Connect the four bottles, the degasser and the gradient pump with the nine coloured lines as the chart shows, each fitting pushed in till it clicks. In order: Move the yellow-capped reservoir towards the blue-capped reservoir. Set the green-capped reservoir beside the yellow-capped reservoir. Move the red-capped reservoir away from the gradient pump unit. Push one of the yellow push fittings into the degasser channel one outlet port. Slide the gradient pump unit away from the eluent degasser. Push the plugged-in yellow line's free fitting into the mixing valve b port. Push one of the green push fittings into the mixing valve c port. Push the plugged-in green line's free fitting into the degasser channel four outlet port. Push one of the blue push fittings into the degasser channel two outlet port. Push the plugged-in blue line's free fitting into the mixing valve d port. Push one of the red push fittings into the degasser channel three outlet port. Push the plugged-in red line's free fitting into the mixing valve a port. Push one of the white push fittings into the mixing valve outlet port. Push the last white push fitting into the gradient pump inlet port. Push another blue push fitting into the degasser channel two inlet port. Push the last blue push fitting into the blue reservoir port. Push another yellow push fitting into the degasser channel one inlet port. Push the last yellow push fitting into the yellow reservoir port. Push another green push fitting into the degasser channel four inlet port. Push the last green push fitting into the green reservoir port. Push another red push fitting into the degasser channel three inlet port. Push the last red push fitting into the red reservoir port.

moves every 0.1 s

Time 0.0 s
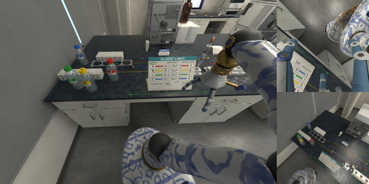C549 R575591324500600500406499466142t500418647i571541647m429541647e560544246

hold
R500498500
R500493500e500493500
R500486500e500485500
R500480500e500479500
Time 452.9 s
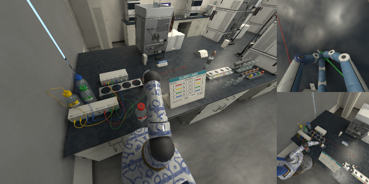C549 R537695437538582544445558439004t500492642i510503643m490503643e516587352

Rt500497502i496501499m503501499
Rt500495503i499503501m501503501
R501504501
hold
Rt500499500m501503500
Ri499503501m500503501
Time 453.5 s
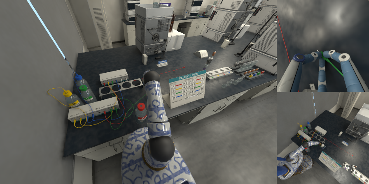C549 R537696437538582544445558439008t500488644i511503644m489503643e516587352

Rt500501500
Rt500501500
Rt500499501i498502500m502502500
hold
R500502500i499501500m501501500
R500501500t500501500i500500501m500500501
R501500500t500499499i501501500m499501500
Ri502502500m498502500
Rt500497500i502502500m498502500
Rt500497500i503502500m497502500
R499499500t500496501i503502501m496503501
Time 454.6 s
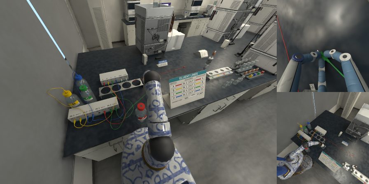C549 R538696436538582543445558439013t500485644i513504644m486504643e517587351

R499497499
R498498498t500497501i503503501m498502501
R498500498t500496502i503504502m498503502
R499502499i501504502m498505502
Rt500503499i494499498m505500499
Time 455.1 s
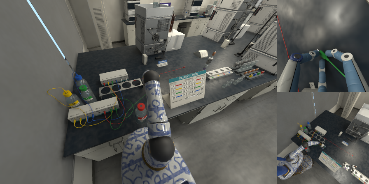C549 R537695436538582543445558439022t500480646i517507645m483507645e516586351

R500502500t500512495i484493493m514494493
Rt500517492i479490488m520491489
R500501500t500521488i474486481m526487481
Rt500517490i474488480m526488481
Rt500515490i474488478m526488479
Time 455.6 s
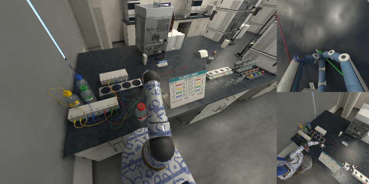C549 R537695436538582543445558439003t500493640i510502642m489503642e516586351

Rt500513491m526488479
R501502500t500511493i475489480m525489481
Rt500513492i472487476m527487477
hold
R500502500
R500503500
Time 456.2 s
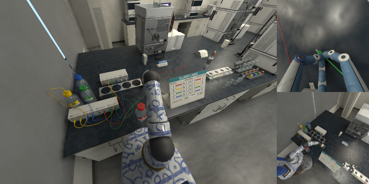C549 R537695436538582544446558439001t500495638i510502643m489503642e516586351

hold
hold
R501503500499500500500
hold
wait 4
R499496499
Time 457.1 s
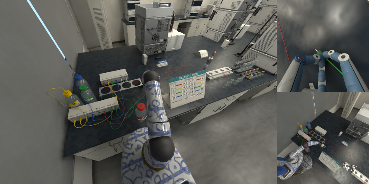C549 R537696436538582543446558439001t500496638i510502643m489503642e516587351

R497488498
R493475497500499500500
R491465495
R488459495
R486456495
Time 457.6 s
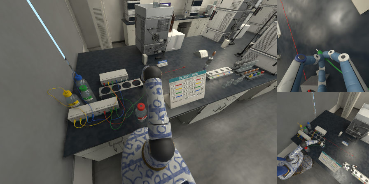C549 R532680434538582544446558439001t500496638i510502643m489503642e516576347

R482453493500501501500
R477450491501502504500
R469445488503504507500
R463440486505505510500
R455435483506506513500
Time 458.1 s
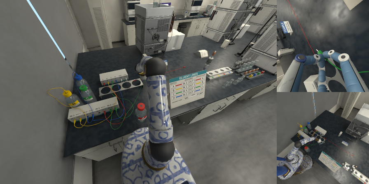C549 R517651428531583547436555446001t500496638i510502643m489503642e515558334

R451434482506507515500
R448434481505508517500
R446436480504509518500
R445439480504508519500
R444444481503508519500
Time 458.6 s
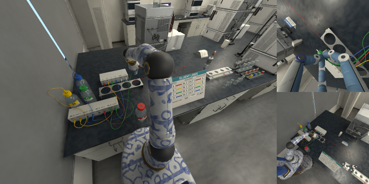C549 R489618418512584552415536461001t500496638i510502643m489503642e514543315

R444447481503508520500
R444449480503508521500
R441449479502507523500
R439450479501507526500
R437454480500506528500
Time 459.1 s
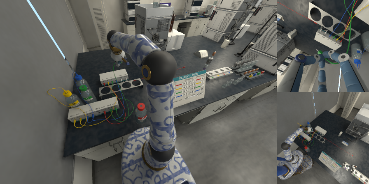C549 R457592407485582556403499475001t500496638i510502643m489503642e512538305

R436460479498505529500
R437470480494503529500
R438480481491502529500
R437491482487500528500
R436500482484499527500
